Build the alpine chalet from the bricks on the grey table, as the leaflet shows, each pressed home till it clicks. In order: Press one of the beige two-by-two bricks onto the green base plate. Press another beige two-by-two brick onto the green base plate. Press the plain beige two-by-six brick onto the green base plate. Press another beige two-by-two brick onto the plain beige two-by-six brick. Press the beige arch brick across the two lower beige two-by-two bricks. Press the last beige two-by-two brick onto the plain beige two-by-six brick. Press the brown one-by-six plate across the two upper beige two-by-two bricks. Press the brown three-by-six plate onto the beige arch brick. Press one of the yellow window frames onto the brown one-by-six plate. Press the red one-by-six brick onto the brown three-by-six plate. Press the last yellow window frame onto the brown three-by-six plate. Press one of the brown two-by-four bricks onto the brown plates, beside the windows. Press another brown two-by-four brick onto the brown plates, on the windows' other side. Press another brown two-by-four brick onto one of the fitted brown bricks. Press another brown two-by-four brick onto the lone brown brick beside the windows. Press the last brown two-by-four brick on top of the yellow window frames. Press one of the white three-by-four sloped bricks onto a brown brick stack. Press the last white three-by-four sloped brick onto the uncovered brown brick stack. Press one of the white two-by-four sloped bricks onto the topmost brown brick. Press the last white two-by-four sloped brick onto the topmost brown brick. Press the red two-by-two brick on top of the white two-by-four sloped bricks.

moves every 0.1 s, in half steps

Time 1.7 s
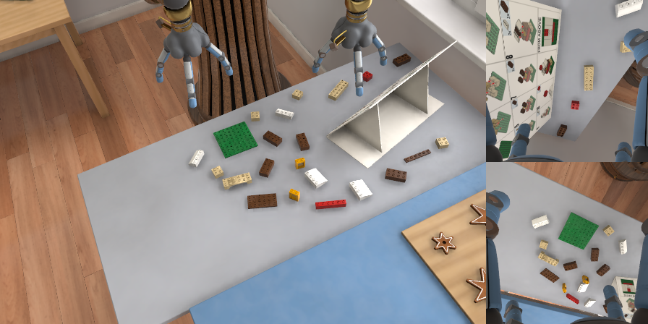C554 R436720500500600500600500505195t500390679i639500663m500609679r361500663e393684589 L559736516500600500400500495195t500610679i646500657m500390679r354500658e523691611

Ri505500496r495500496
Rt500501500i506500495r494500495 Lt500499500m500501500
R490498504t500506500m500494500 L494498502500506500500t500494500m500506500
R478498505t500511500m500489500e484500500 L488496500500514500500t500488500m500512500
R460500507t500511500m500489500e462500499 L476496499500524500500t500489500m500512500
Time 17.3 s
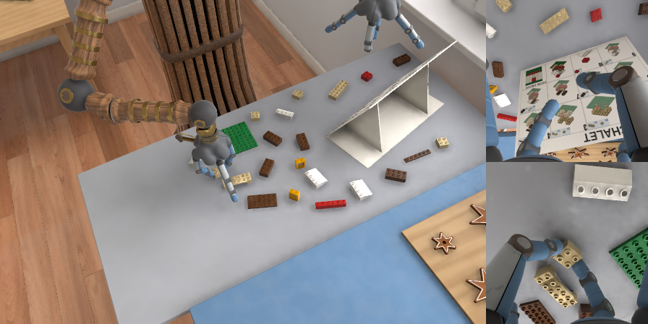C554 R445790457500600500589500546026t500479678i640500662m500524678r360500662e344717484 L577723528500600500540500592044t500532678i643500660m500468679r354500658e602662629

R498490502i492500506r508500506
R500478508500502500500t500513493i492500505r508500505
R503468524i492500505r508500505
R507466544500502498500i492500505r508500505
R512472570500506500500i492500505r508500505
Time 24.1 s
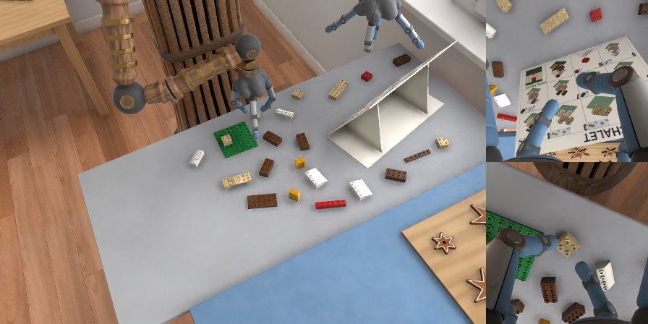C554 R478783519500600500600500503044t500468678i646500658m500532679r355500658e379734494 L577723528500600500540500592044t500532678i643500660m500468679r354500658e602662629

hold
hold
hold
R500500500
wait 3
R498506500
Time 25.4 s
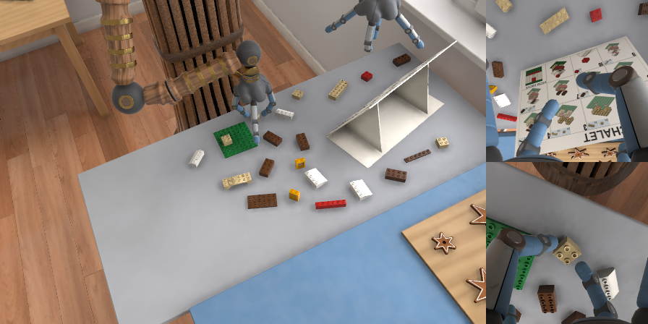C554 R479790519500600500600500503044t500468678i646500658m500532679r355500658e378734494 L577723528500600500540500592044t500532678i643500660m500468679r354500658e602662629

hold
R498500502
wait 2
Rt500502500m500498500
Rt500504500m500495500
hold
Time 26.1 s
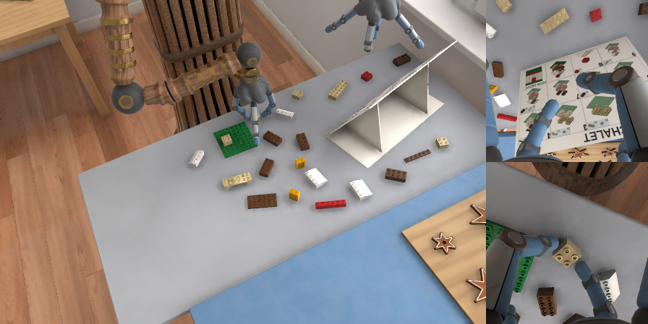C554 R479790519500600500600500503040t500470678i646500658m500530679r355500658e378734494 L577723528500600500540500592044t500532678i643500660m500468679r354500658e602662629

Rt500504500m500495500
Rt500504500m500495500
Rt500504500m500495500
Rt500504501m500495500
Rt500499500m500499499
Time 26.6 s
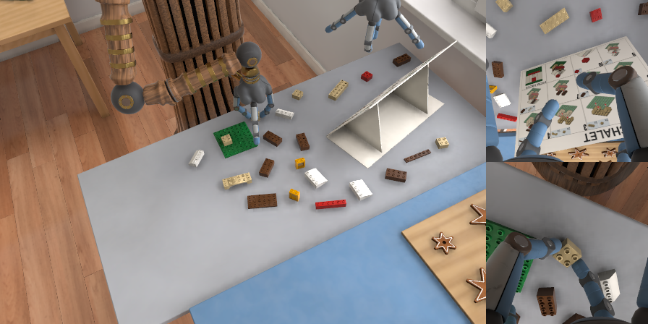C554 R479790519500600500600500503029t500476679i646500658m500524679r355500658e378734494 L577723528500600500540500592044t500532678i643500660m500468679r354500658e602662629

Rt500504497i498500501m500491495r502500502
Rt500510494i494500505m500484491r505500505
R498498500t500514492i492500506m500481489r508500506
R496488498i492500506m500482490r508500506
R494478494500498500500i492500506r508500506
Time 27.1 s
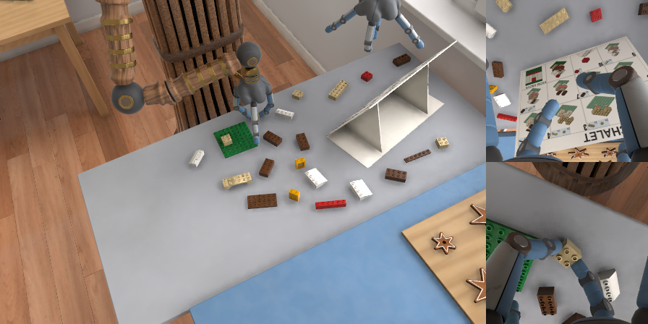C554 R478790518500600500600500503026t500477677i638500664m500522678r362500664e378734494 L577723528500600500540500592044t500532678i643500660m500468679r354500658e602662629

R487470478500490500500t500512494i492500505r508500505
R475470459500480500500i492500505r508500505
R464478437500470500500i492500505r508500505
R458490425500464500500i492500505r508500505 L496498500
R462500429500466500500i492500505r508500505
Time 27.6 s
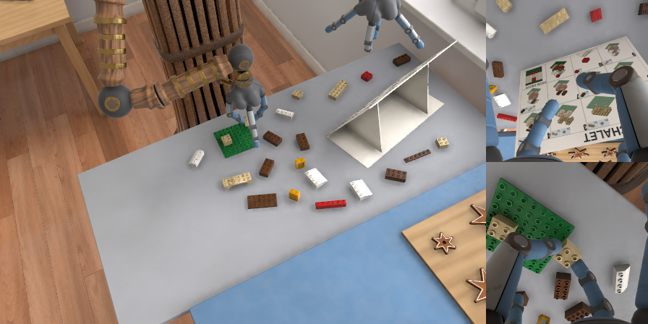C554 R472784505500600500597500525026t500476678i626500672m500522678r374500671e371725482 L577723528500600500540500592044t500532678i643500660m500468679r354500658e602662629

R470506445500474500500i491500504r509500504
R479510465500484500500i492500504r508500504
R487512482500492500500
hold
hold
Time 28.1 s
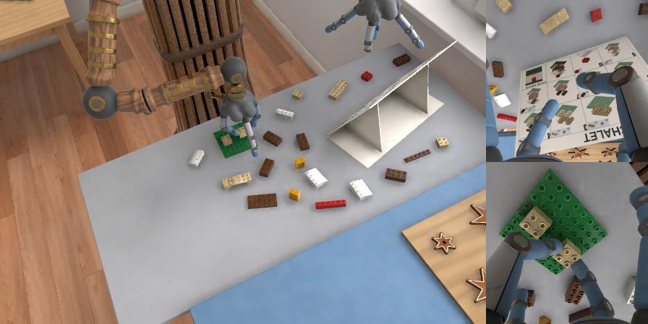C554 R467786496500600500592500538026t500476678i616500677m500522678r384500677e365719476 L577723528500600500540500592044t500532678i643500660m500468679r354500658e602662629

R498500500500500500500
R498500500
hold
R498506502500500502500
R500512504
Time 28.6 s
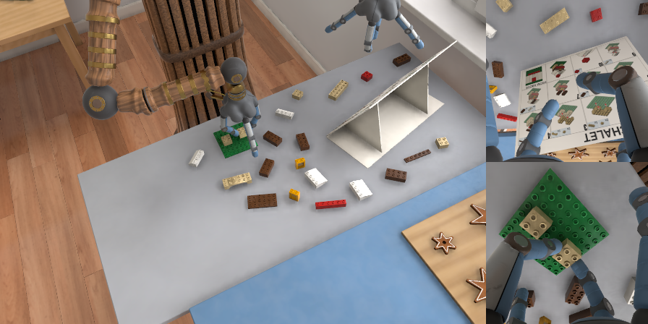C554 R467787496499600500592501538026t500476678i616500677m500522678r384500677e365719476 L577723528500600500540500592044t500532678i643500660m500468679r354500658e602662629

R500512502
R498508502
R498510502
R498514500
R498516500
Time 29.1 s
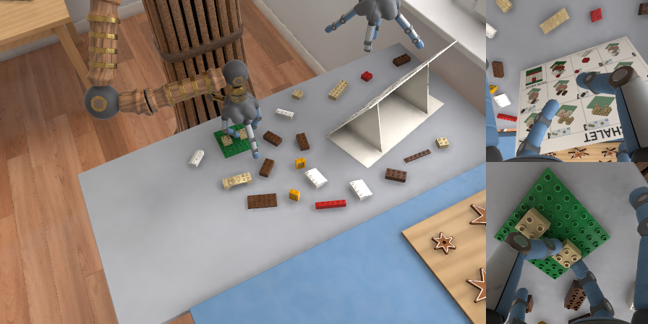C554 R467790497499600500592501538026t500476678i616500677m500522677r384500677e366719476 L577723528500600500540500592044t500532678i643500660m500468679r354500658e602662629

R496516500
R496516500
hold
R498510502
R498506502
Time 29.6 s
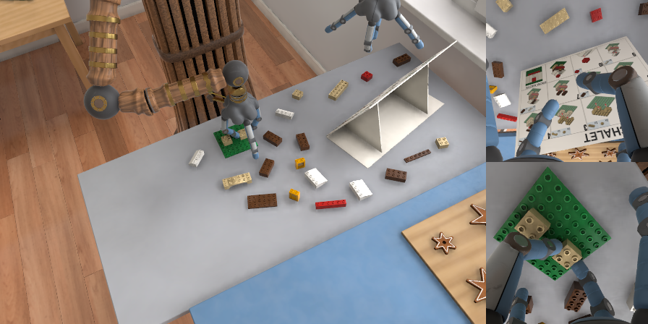C554 R467790497499600500592501538025t500477677i616500677m500522677r384500677e366719476 L577723528500600500540500592044t500532678i643500660m500468679r354500658e602662629

R498502502
R498498500
hold
hold
hold
Rt500506497m500490495 L494508504500494500500
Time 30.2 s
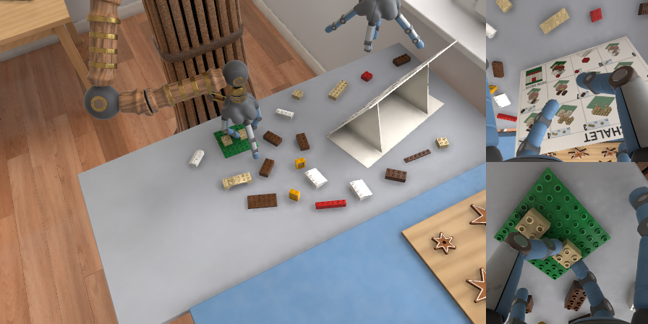C554 R467789496499600500592501538026t500477677i616500677m500522677r384500677e366719476 L577723528500600500540500592044t500532678i643500660m500468679r354500658e602662629

Rt500500499m500499500 L490520508500486500500
R498498502t500499500m500501500 L484542514500472500500
Rt500499500m500502500 L477562521500460500500
Rt500498500m500502500 L473578527500448500500
Rt500497500m500502500 L469590531500440500500
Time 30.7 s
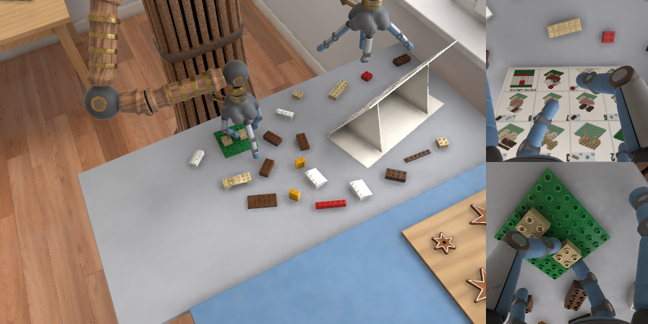C554 R467789497499600500592501538032t500474678i616500677m500525678r384500677e366719476 L573739533500600500504500600044t500532678i643500660m500468679r354500658e597673633

R498496500m500502500 L465596531500438500500
R496494500i513500494m500504500r488500494 L465598531500436498500e461558531
R496488500t500498501i519500489r483500491 L467598531500436498500e469536531
R494480500i522500486m500503501r483500490 L469594531498438500500e471526529
R480466493i517500488m500502501r484500489 L469590529498442500500e475522523
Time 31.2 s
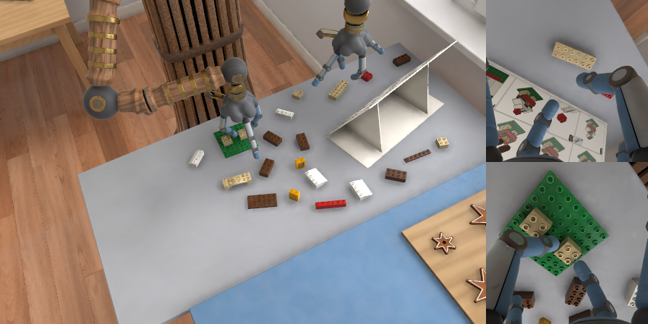C554 R466786496499600500592501538039t500471679i636500666m500529678r367500668e365719476 L564767541500600500447500585044t500532678i643500660m500468679r354500658e586688642

R462460485i512500491m500502501r486500490 L471582529500446500500e490506514
R433466472t500499500i506500495r490500492 L475566523500456500500e502494506
R409476461i503500497 L481550517500466500500e504494500
R395480457r497500498 L488534512500478500500e506494498
R391480455i503500497r496500496 L492520508498488500500e506492496
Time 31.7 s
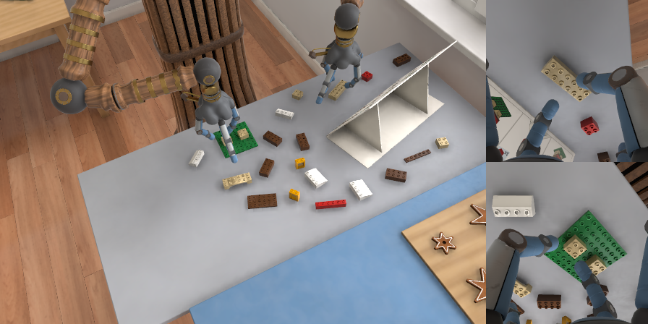C554 R445778487500600499592500538041t500470679i643500661m500530679r356500659e345709474 L559782546501600500422500562044t500532678i643500660m500468679r354500658e585689644

R391480453i504500496r497500497 L496508504e504494496
R391480455
R391480455i505500496
R391482455e401436541
R391480455i503500497
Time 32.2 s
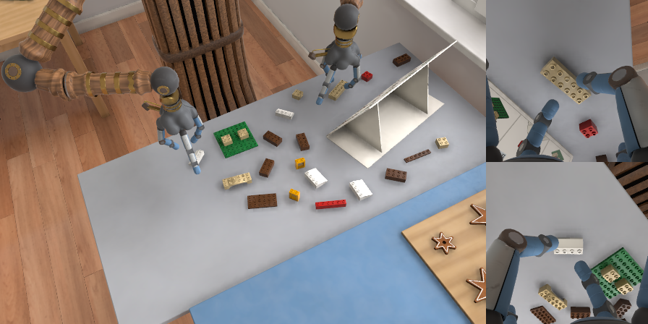C554 R416773474500600500592500538041t500470679i646500657m500530679r354500657e316691482 L559783546500600499421501562044t500532678i643500660m500468679r354500658e586688644

R391480455500500500500
R391480453
R391480455
R395480457
R403482459500502500500
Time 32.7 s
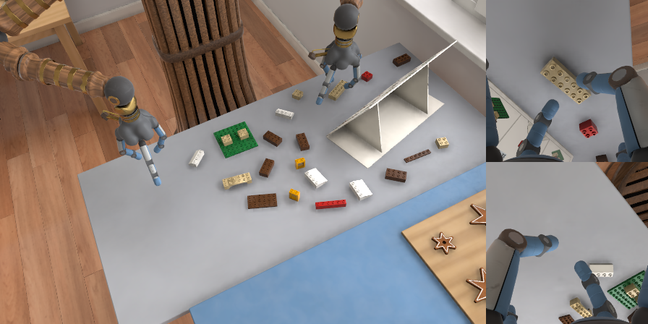C554 R387767462500600500592500538041t500470679i646500657m500530679r354500657e294671497 L559782546500600499421501562044t500532678i643500660m500468679r354500658e586688644

R419486466
R435490472500500500500
R456494483
R474498491
R490500496
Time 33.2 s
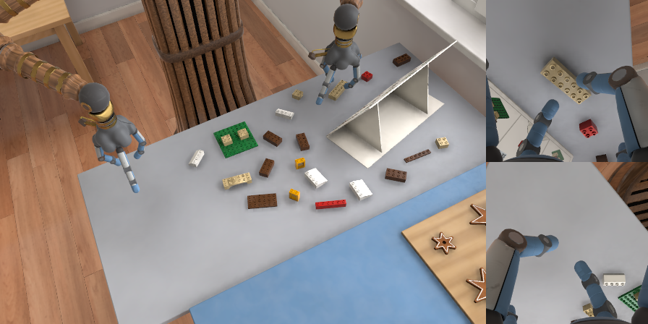C554 R373766456500600500592500538041t500470679i646500657m500530679r354500657e288662505 L559782546500600500421501562044t500532678i643500660m500468679r354500658e586688644

hold
R500498502
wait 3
R500500504 L500500502
R502500504 L502502502
hold
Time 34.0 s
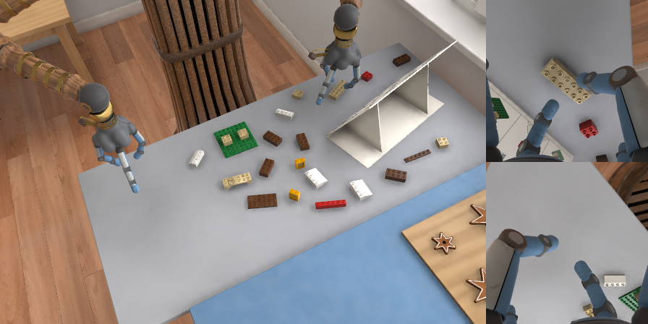C554 R374766456500600500592500538041t500470679i646500657m500530679r354500657e288662505 L559783546500600500421501562044t500532678i643500660m500468679r354500658e586688644

hold
hold
L500506502
L500514502
L500526502
L500532502
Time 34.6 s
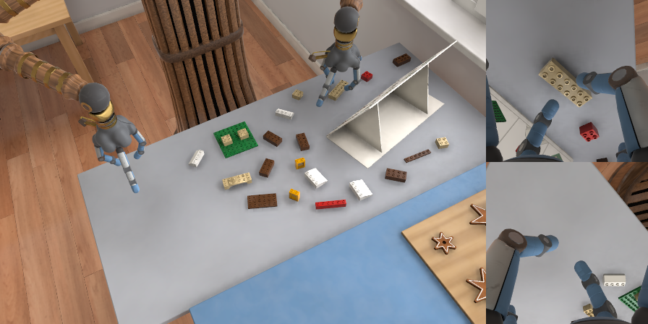C554 R374766456500600500592500538041t500470679i646500657m500530679r354500657e288662505 L560786546500600500421500562044t500532678i643500660m500468679r354500658e585689644

L500526502500500500500
L500514502
L500506502
hold
hold
hold
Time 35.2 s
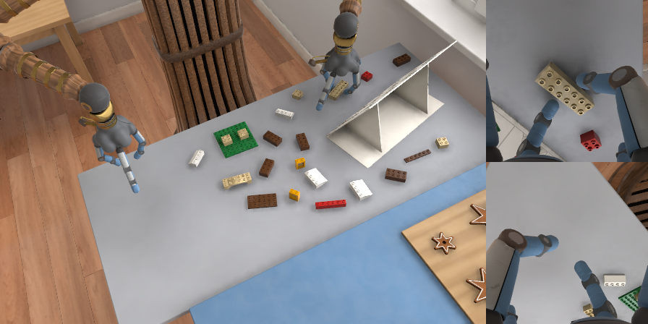C554 R374766456500600500592500538041t500470679i646500657m500530679r354500657e288662505 L560790546500600500421500562044t500532678i643500660m500468679r354500658e584691643

Lt500496500i503500497m500504500
hold
Lt500496500m500504500
Lt500496500i503500497m500505500
Lt500496500
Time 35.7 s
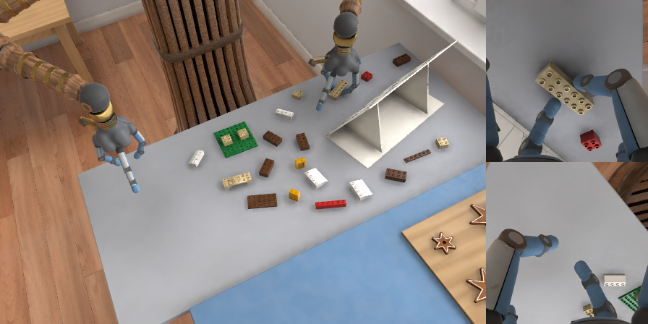C554 R374766456500600500592500538041t500470679i646500657m500530679r354500657e288662505 L560790546500600500421500562033t500526678i642500661m500474679r354500658e584691643

Lt500496500m500505500
Lt500496500m500505500
Lt500501500m500501500
Lt500492496i502500498m500513493r503500503
Lt500483490i499500501m500525484r508500506
Lt500477486i495500504m500532478
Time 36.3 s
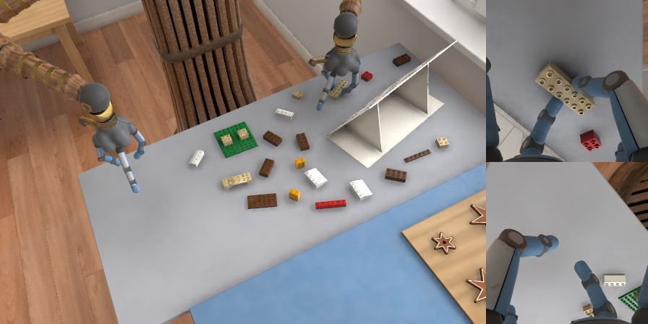C554 R374766456500600500592500538041t500470679i646500657m500530679r354500657e288662505 L560790546500600500421500562026t500524678i641500662m500478678r357500660e584691643

Li493500505m500531480r508500506
L498492500t500478487i492500506r508500506
L496482500i492500506r508500505
L486472494500502500500i492500505r508500505
L469464481500504500500i496500503r508500505
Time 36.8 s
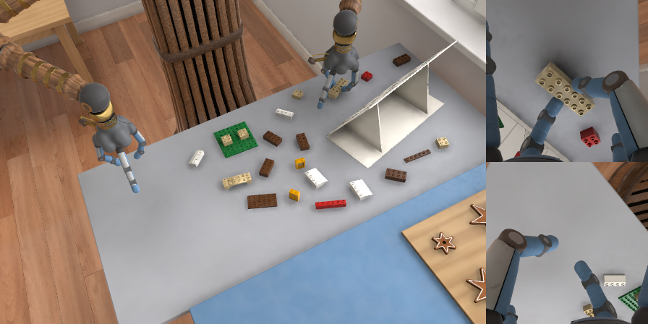C554 R374766456500600500592500538041t500470679i646500657m500530679r354500657e288662505 L558787546500600500422500562025t500523678i630500671m500478677r370500669e585690643

L445464466500508500500r508500505
L421470454500512500500i498500501r509500505
L410478445500514500500i500500499r508500504e509538408
L404484441502514500500e505542396
L402490439500516500500t500478487i505500497m500530481r504500502
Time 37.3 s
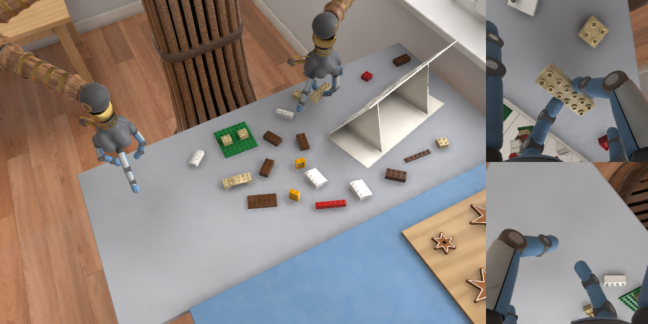C554 R374766456500600500592500538041t500470679i646500657m500530679r354500657e288662505 L538780533500600500429500570025t500523678i623500675m500478677r382500676e587698623

L402496441500516500500
L402498441500514502500
L402500441498514502500
L402500441498516500500
L402498441498516500500
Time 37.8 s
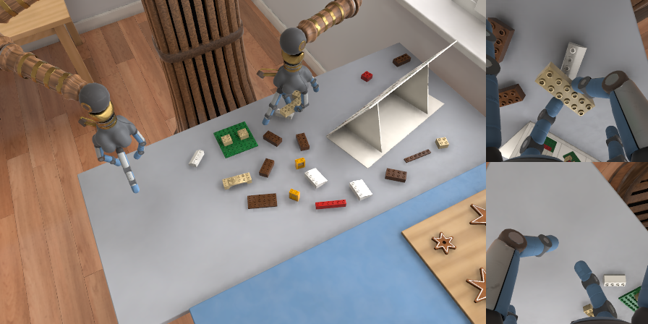C554 R374766456500600500592500538041t500470679i646500657m500530679r354500657e288662505 L511779516500600500440500580025t500523678i629500671m500478677r384500677e579712594

L402498441498516500500e449536393
L404500443498516500500e445530394
L404500441498514502500e439526400
L404498441498514502500
L406498443498514502500
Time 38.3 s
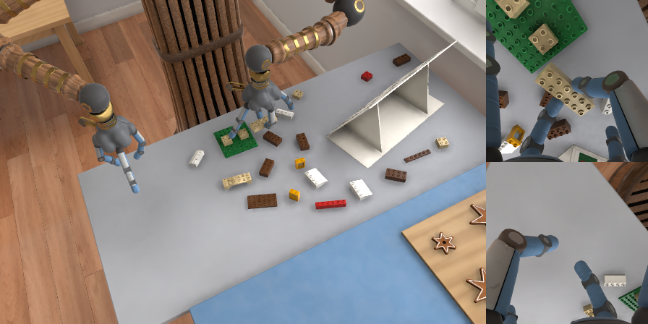C554 R374766456500600500592500538041t500470679i646500657m500530679r354500657e288662505 L484779499500600501452499587025t500523678i629500671m500478677r384500677e563721565

L410500445498514500500
L421502452496512500500e444500426
L437504462496510502500e458494443
L459506473496508502500
L478510485
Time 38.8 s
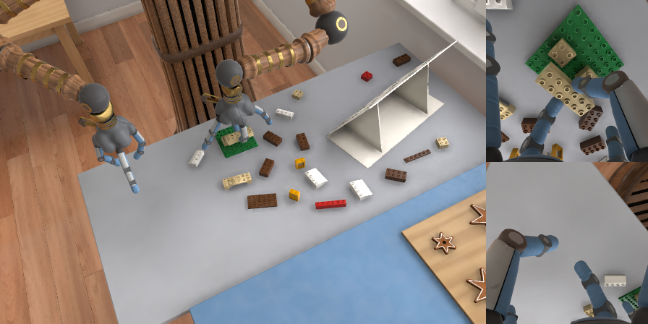C554 R373766456500600500592500538041t500470679i646500657m500530679r354500657e288662505 L464780487501600501461499592025t500523678i629500671m500478677r384500677e548721547

L492508494498502502500
hold
hold
hold
hold
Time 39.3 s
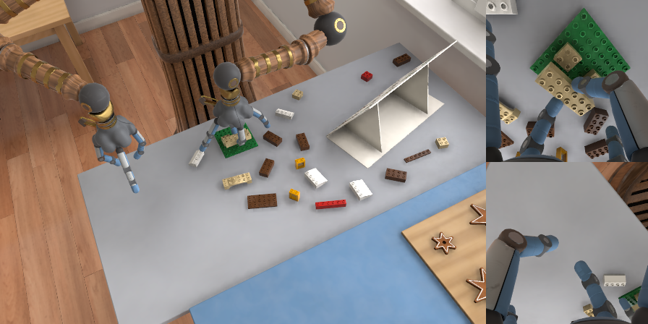C554 R373766456500600500592500538041t500470679i646500657m500530679r354500657e288662505 L463782486500600500462500592025t500523678i629500671m500478677r384500677e547722547

hold
hold
L502498500
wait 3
Lt500477486i505500496r494500496
Lr492500495
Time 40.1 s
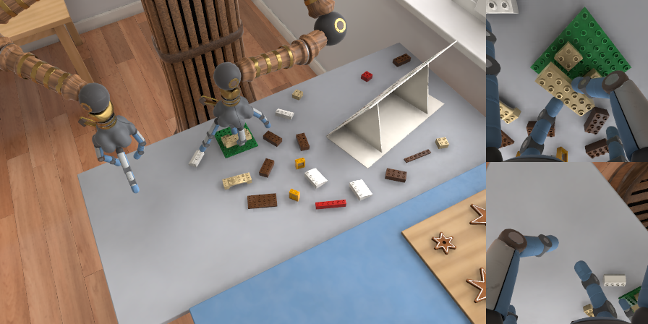C554 R374766456500600500592500538041t500470679i646500657m500530679r354500657e288662505 L463782486500600500462500592025t500523678i629500671m500478677r382500675e547721547

Li505500496r492500495
Lr490500494
Li505500496r490500494
Lr491500494
Lr492500494
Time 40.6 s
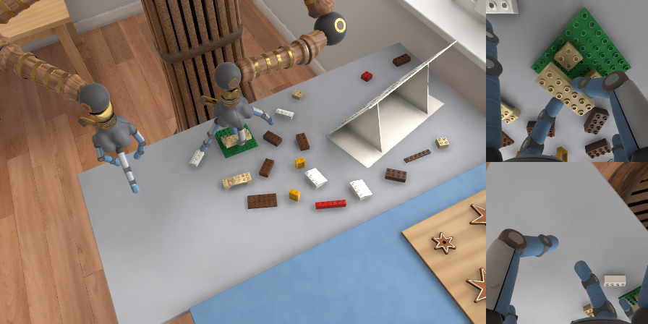C554 R374766456500600500592500538041t500470679i646500657m500530679r354500657e288662505 L463782486500600500462500592025t500523678i628500672m500478677r368500667e547721547

Li505500496r493500494
hold
hold
L502510504
L502522504
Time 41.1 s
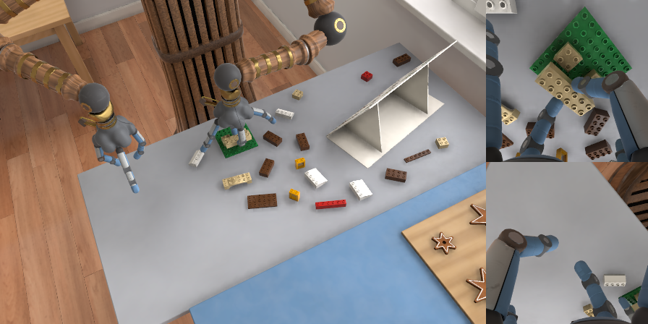C554 R374766456500600500592500538041t500470679i646500657m500530679r354500657e288662505 L463783486500600501462499592025t500523678i627500672m500478677r362500662e547722547

L502528506502502502500
L500528506
L500520504500500500500
L500512504
L500514502
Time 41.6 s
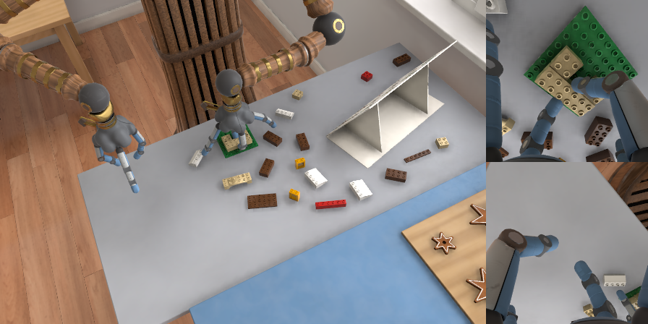C554 R373766456500600500592500538041t500470679i646500657m500530679r354500657e288662505 L463788486500600501462499593025t500522677i627500672m500478677r362500662e546723549

L500522502
L502528502e498502500
L502534502e498504502
L502530502i505500496r498500499e498506502
L502526502
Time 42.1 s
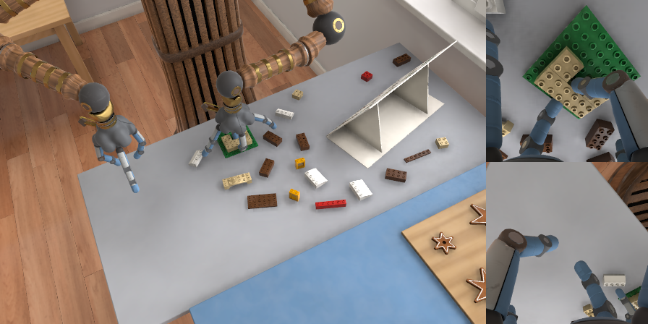C554 R373766456500600500592500538041t500470679i646500657m500530679r354500657e288662504 L463790486499600501462499593024t500522677i627500672m500478676r361500661e546723549

L502518502
L500510502i505500496
L500502502t500483491
L500498504m500525486
L500498504
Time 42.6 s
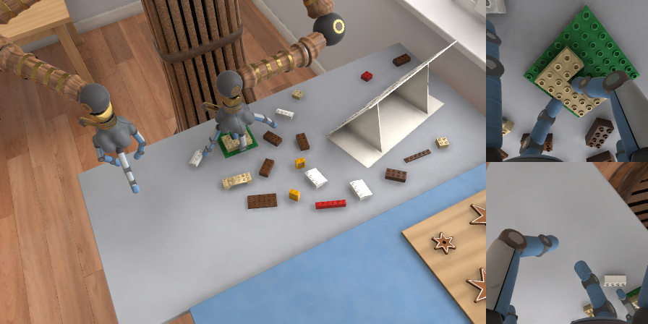C554 R374766456500600500592500538041t500470679i646500657m500530679r354500657e288662504 L463789486499600501462499593025t500523677i626500673m500478677r360500661e546724549

hold
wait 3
Lt500486493i504500497m500519490
Lt500495498i502500499m500507497
L502498502t500501500i501500500m500499500
Lt500501500m500499500
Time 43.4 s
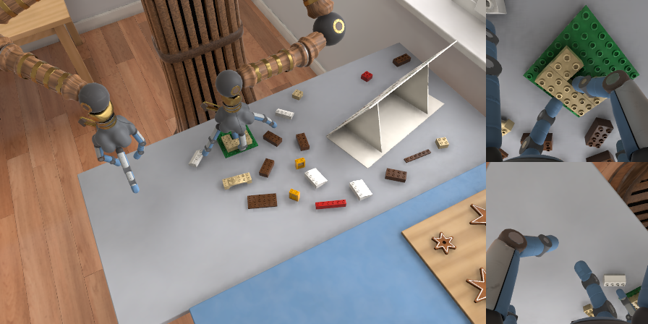C554 R373766456500600500592500538041t500470679i646500657m500530679r354500657e288662505 L463789486499600501462499593029t500525678i626500673m500477678r360500661e546723549

Lt500502499m500499499
Lt500502499i499500500m500498499
Lt500505500i506500496m500494500r498500499
Lt500505501i513500491m500493501
Li515500489m500494502r499500500
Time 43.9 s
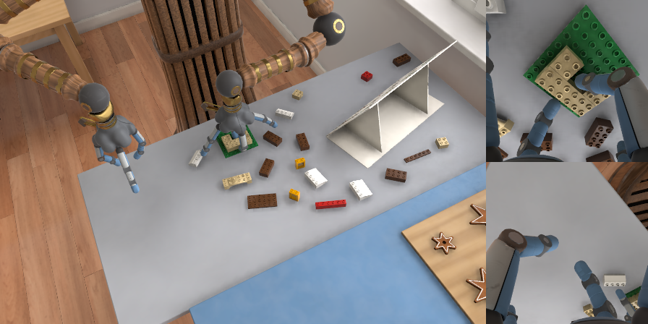C554 R374766456500600500592500538041t500470679i646500657m500530679r354500657e288662505 L463789486500600501462499593040t500530678i634500668m500470678r358500660e546723549

Li512500491r499500500
Li509500493r499500500
Lt500501500i506500495r498500499
Lr497500498
L500498502i502500498
hold
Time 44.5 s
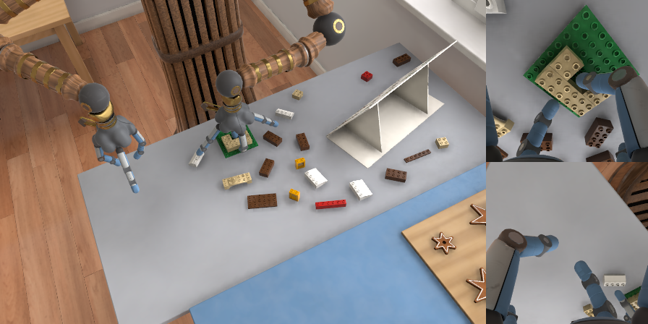C554 R374766456500600500592500538041t500470679i646500657m500530679r354500657e288662505 L463789486499600501462499593044t500532678i645500658m500469679r354500657e546723549

L500496502
L502494502i502500498
L504488504i503500497
L506480508500504500500
L521472523500512500500
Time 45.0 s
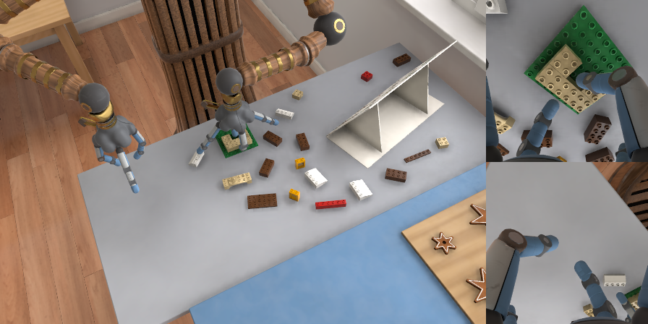C554 R374766456500600500592500538041t500470679i646500657m500530679r354500657e288662505 L463787487499600501463499593044t500532678i643500660m500469679r354500657e547723549

L539472541498522500500e549478519
L560476562498534500500i504500496e575466534
L576482576500544500500e591458545
L584490584502548500500e597448551
L586496586502548500500e597438553
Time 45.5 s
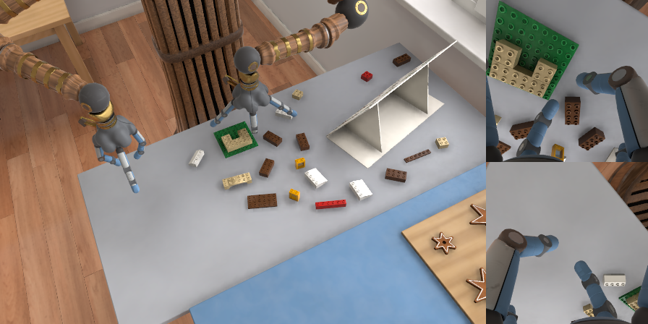C554 R374766456500600500592500538041t500470679i646500657m500530679r354500657e288662505 L480781503499600499496501600044t500532678i643500660m500469679r354500657e568713560

L586498586502550498500
L586498588502550498500
L586500588504550500500
L586502588504548500500
L582504584502546500500
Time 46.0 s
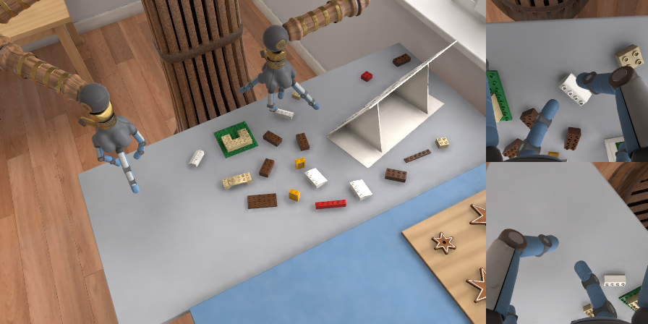C554 R374766456500600500592500538041t500470679i646500657m500530679r354500657e288662505 L502781527500600500542501591044t500532678i643500660m500469679r354500657e592692577

L578504580502544500500
L566504566502538500500e543414537
R500498502 L553504552502530500500e531430527
L533504535500518500500e518454517
L519504523500510500500e508476510
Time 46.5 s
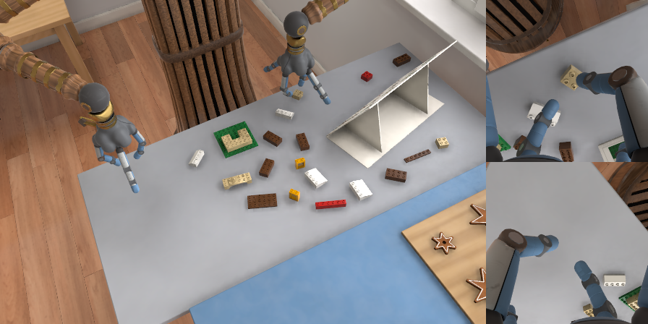C554 R374766456500600500592500538041t500470679i646500657m500530679r354500657e288662505 L518782542500600499568501573044t500532678i643500660m500469679r354500657e603672588

L510504512
L504502504
hold
hold
hold
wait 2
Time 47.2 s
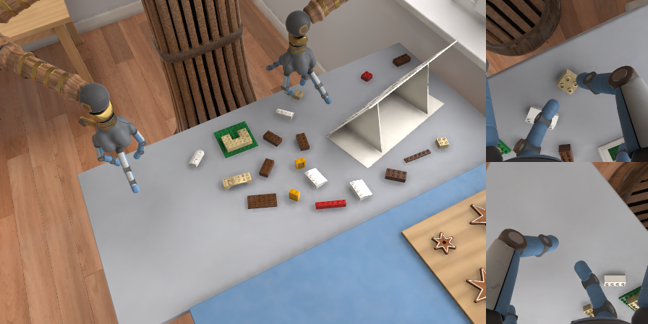C554 R374766456500600500592500538041t500470679i646500657m500530679r354500657e288662505 L519783544500600500569500572044t500532678i643500660m500469679r354500657e603671589

L498500502
hold
L500500502
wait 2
L502504502500492500500
L504510504500482500500
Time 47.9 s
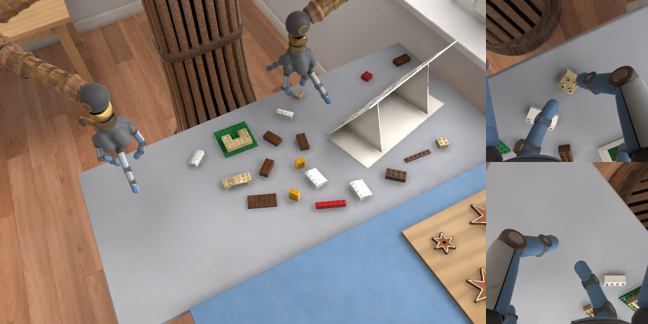C554 R374766456500600500592500538041t500470679i646500657m500530679r354500657e288662505 L519783543500600500568500574044t500532678i643500660m500469679r354500657e603671590

L504520504500478500500
L504526504500480498500
L504528502500488498500
L502524502
L500514502
